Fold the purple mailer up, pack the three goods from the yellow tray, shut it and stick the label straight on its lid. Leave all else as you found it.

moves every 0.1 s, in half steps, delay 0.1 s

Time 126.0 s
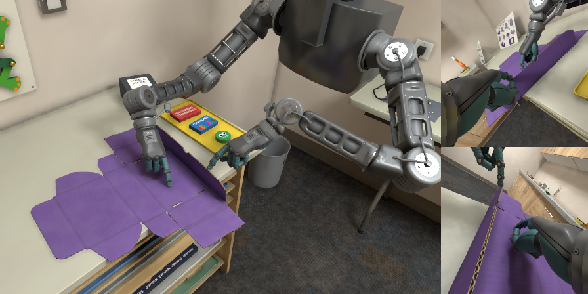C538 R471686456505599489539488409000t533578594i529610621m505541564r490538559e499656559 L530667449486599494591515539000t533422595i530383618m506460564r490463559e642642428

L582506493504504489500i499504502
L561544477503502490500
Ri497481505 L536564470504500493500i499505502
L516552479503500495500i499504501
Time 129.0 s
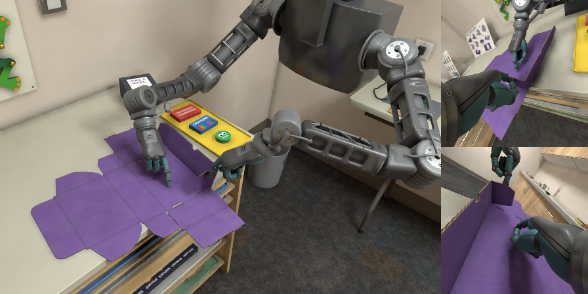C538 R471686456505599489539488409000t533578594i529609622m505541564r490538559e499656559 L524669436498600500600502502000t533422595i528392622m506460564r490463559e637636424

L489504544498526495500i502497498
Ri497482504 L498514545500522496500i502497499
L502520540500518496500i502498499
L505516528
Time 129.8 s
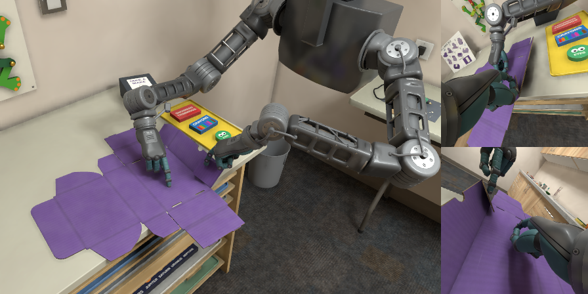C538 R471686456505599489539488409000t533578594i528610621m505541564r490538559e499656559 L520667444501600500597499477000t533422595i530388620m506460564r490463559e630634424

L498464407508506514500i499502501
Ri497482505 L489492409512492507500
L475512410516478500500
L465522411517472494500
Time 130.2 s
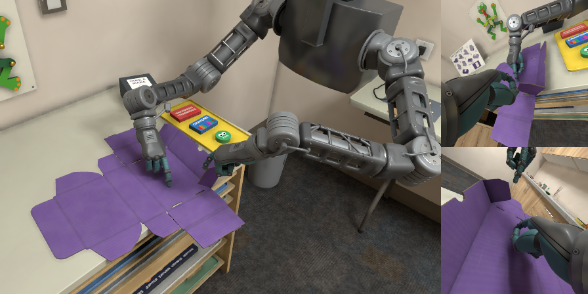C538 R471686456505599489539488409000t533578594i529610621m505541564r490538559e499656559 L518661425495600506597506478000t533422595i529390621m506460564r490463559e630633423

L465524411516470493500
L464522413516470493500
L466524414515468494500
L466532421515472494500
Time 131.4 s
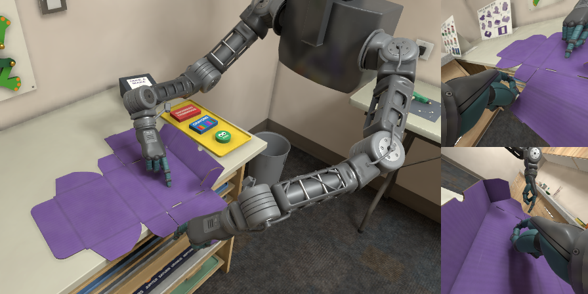C538 R471686456505599489539488409000t533578594i529610622m505541564r490538559e499656559 L505683395496597524599500514000t533422595i529390622m506460564r490463559e609634429

Ri497482504
L501506503
L500526504504500500500
L499546511507500499500
L489538524509500500500
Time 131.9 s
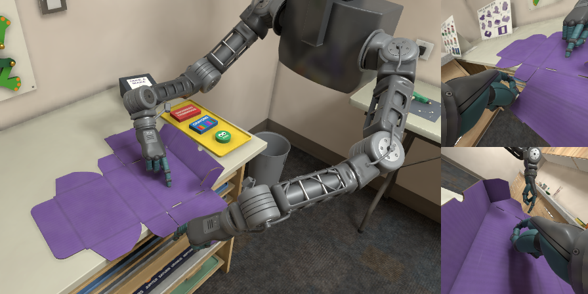C538 R471686456505599489539488409000t533578594i529609621m505541564r490538559e499656559 L505686395496597526599500514000t533422595i529390622m506460564r490463559e608636430

L480514532506500501500
L481488526506500501500
L488474516508500502500
L487458518514500503500
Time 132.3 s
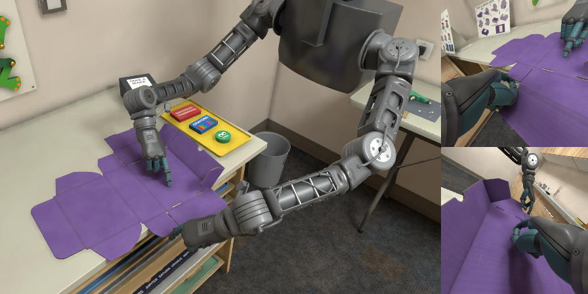C538 R471686456505599489539488409000t533578594i529609621m505541564r490538559e499656559 L502688399496595530599500514000t533422595i527392622m506460564r490463559e605636431

L481452526517502503500
L473450535513502501500i503497498
L470454541i504496498
L469464547498502499500
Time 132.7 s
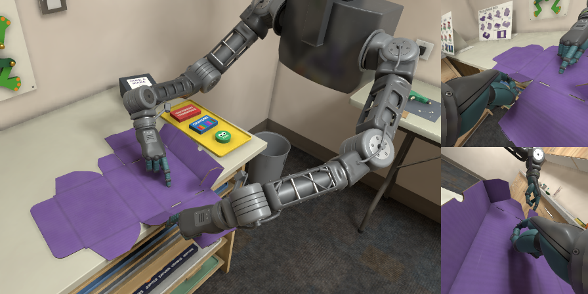C538 R471686456505599489539488409000t533578594i529609622m505541564r490538559e499656559 L498678404494592539599500514000t533422595i528392622m506460564r490463559e602634431

Ri498484504 L466470548491500500500i502497499
L462482550488500498500e490490501
L462496552485500498500
L464514551485502498500
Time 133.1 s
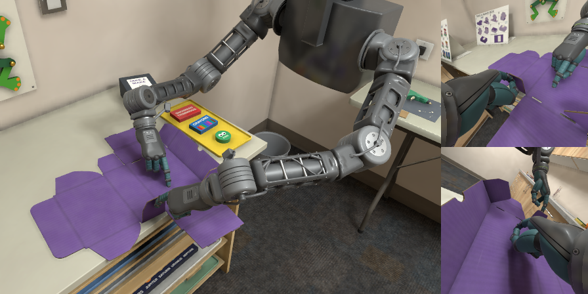C538 R471686456505599489539488409000t533578594i528609621m505541564r490538559e499656559 L491673413495594533599500514000t533422595i530389621m506460564r490463559e600632432

L467526550485502498500i500499500
Ri498484505 L472540542486500497500
L477540533488500498500i500501500
L491502516
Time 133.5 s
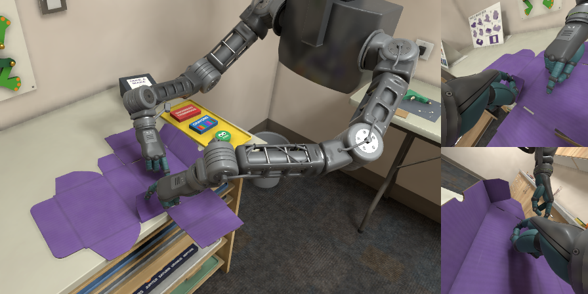C538 R471686456504599489539488409000t533578594i529610622m505541564r490538559e499656559 L484678421497597523599500514000t533422595i530388621m506460564r490463559e596634435

Ri498484504 L507452499497500501500i500501500
Ri498484504 L531414465
L549406445i499501500
Ri498484504 L542436455
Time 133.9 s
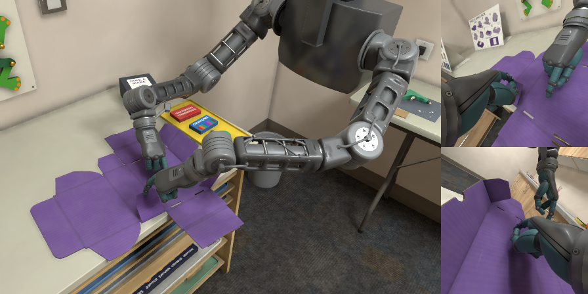C538 R471686456504599489539488409000t533578594i529610621m505541564r490538559e499656559 L486668418497598520599501514000t533422595i530390621m506460564r490463559e600629431

hold
hold
L502502505
hold
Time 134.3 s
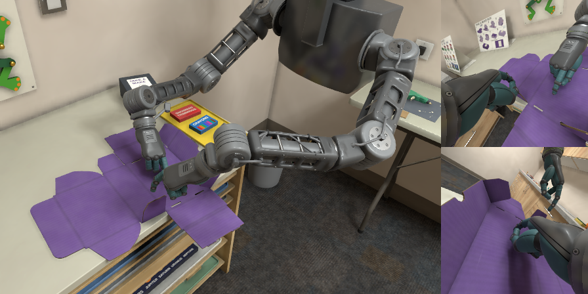C538 R471686456504599489539488409000t533578594i529610621m505541564r490538559e499656559 L490662414497598521599500514000t533422595i529391621m506460564r490463559e601628429

hold
hold
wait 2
Ri498485504 L502504501
hold
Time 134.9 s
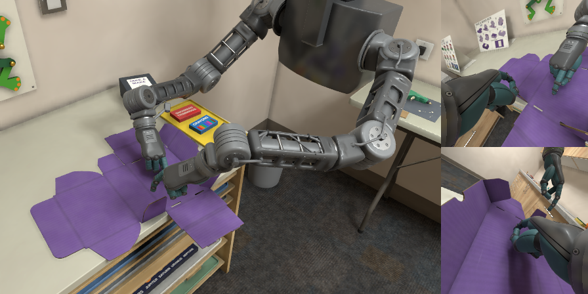C538 R471686456504599489539488409000t533578594i529610621m505541564r490538559e499656559 L490662414497598521599500514000t533422595i529391621m506460564r490463559e601628429

hold
L502502504
hold
R495504509 L497504514496494500500e505494496
R484464512 L486508536489486499500
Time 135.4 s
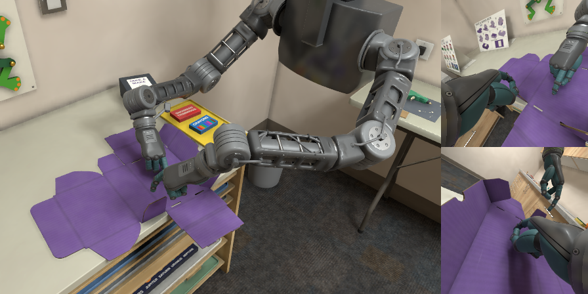C538 R471686456504599490539489409000t533578594i529609622m505541564r490538559e499656559 L490662414497598520599500515000t533422595i529391621m506460564r490463559e602628429

R461440517506504506500 L476510555483478497500
R430442522498512508500i500500501 L467510562480474498500
R407462526491518508500i501509498 L467510557480474498500
R403472525489518507500i502512496 L473518551480474498500
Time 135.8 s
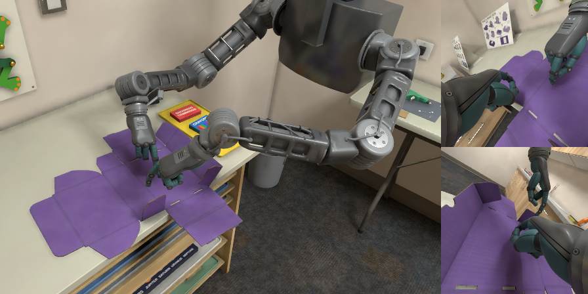C538 R458675460499599489533490406000t533578594i527600625m505541564r490538559e494651560 L484664425496600506595502532000t533422595i529390621m506460564r490463559e599628431

R403474525489516507500i501508497 L480530544485478498500
R403474525489516507500i501506498 L482544531491488500500
R401474524489516507500 L488558516
R404476524490516506500 L497566505500498500500
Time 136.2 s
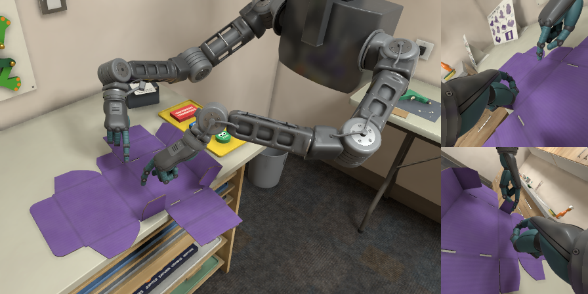C538 R441671465494598482524484404000t533578594i529609622m505541564r490538559e490647562 L480671431496600499591504541000t533422595i529390621m506460564r490463559e595630434

R423480518493512505500 L502554501
R460490510 L501526498500500500500
R490498501499502502500
L501500498
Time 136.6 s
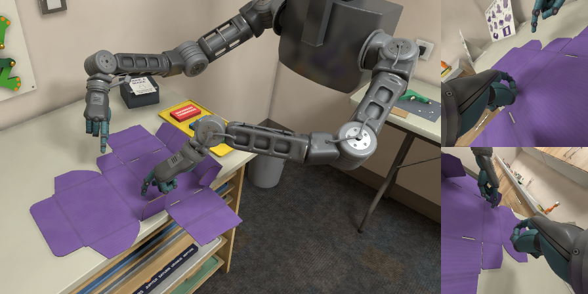C538 R428667467490597479518481404000t533578594i529610621m505541564r490538559e486642562 L480680432497600499591504541000t533422595i529390621m506460564r490463559e595634436

hold
hold
hold
hold
hold
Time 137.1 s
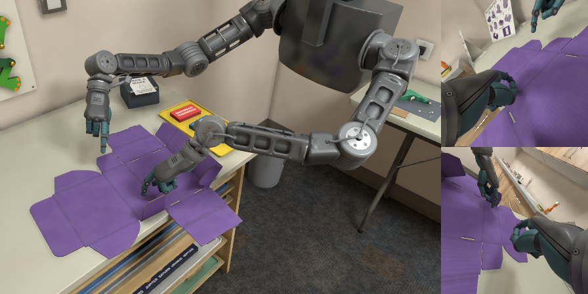C538 R428668467490597479518481404000t533578594i529610621m505541564r490538559e487642562 L480680432497600499591504541000t533422595i529390621m506460564r490463559e595634436

L498498496
hold
hold
hold
hold
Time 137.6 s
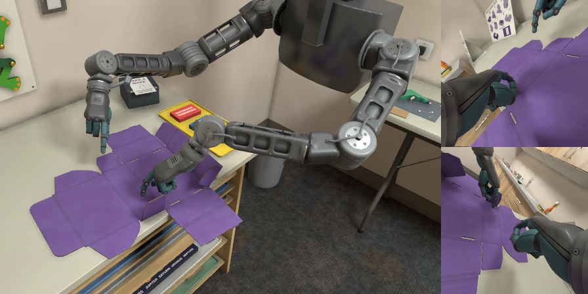C538 R428668467490597479518481404000t533578594i529610621m505541564r490538559e487642562 L480679431497600499591504541000t533422595i529390621m506460564r490463559e595634436

Rt500495507i498499501
Rt498476522i494498502m500500503r500500501
Rt491442532i491497502m501501505r500501504
Rt486431524i491496502m501502508r500502506
Rt486439507i492497501m500502507r500502506
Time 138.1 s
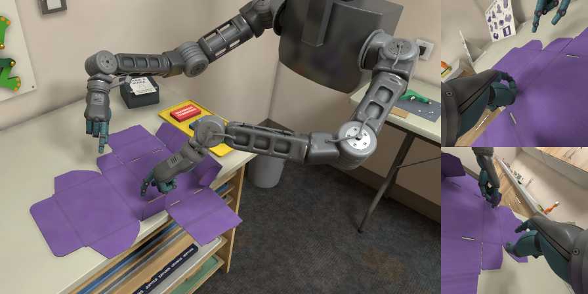C538 R428668467490597479518481404033t525527627i520608623m506541569r490539562e487642562 L480679431497600499591504541000t533422595i529390621m506460564r490463559e595634436

Rt490461496m500502505
hold
hold
hold
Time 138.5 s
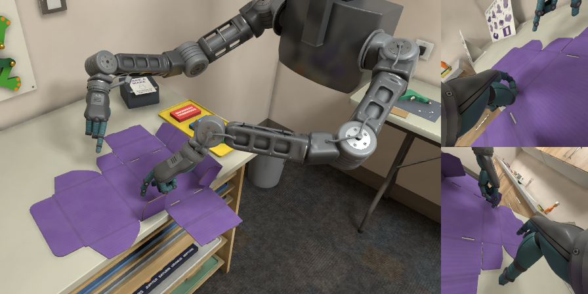C538 R428668467490597479518481404071t516489623i515606624m506543574r490540566e487642562 L480679431497600499591504541000t533422595i529390621m506460564r490463559e595634436

R500506500t500510501i500490502 L500506500
R500512500t500516500i500483499 L500514500
R500516500t500515497i500485497 L500518500
R500516500t500512491i500488488 L500518500
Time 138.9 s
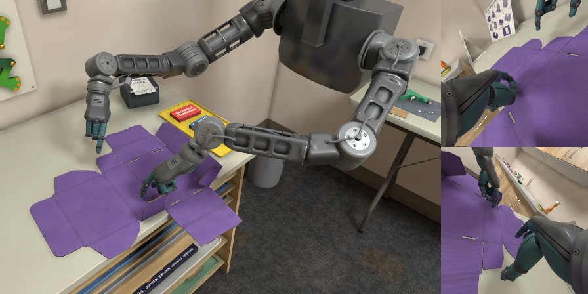C538 R428670467490597479518481404048t516503623i515589623m506543574r490540566e487643562 L480682431497600499591503541000t533422595i529390621m506460564r490463559e595635436

R500516500i500495492 L500518500
R500514500t499503494i500496492 L502520501e500502500
R500514500t499504494i500498498 L505520503i500501501
R500516500t500508498i501493499m500500499r500500499 L509524505
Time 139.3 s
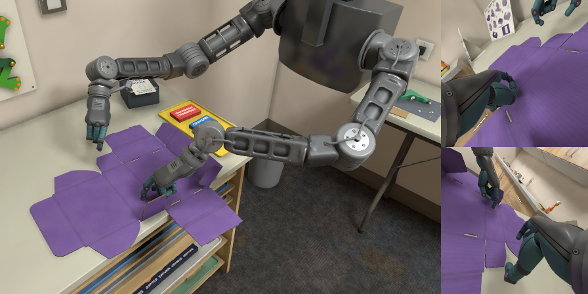C538 R428672467490597479518481404037t515511614i515582613m506543574r490540566e487644562 L480684431495600498591505541000t533422595i528390621m506460564r490463559e596635436

R501518503t500502496i500499497m500501500r500501500 L509524505
R501516503t500504499i500496499m500500499 Li500502501
R501514503t501509498i501492498m500500497r500500497
R499514502t500498498i500502499m500500501r500500501
